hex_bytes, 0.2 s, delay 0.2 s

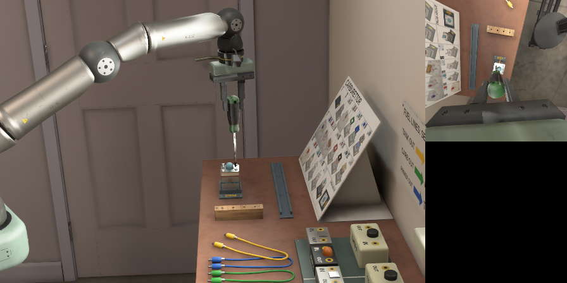R 25 583 1812, 0 100 0, -97 0 -23, 33. Base. Camera 845, -2 35 94, 100 5 0

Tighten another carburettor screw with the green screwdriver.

7FC7EE8048057FA276C11800800800
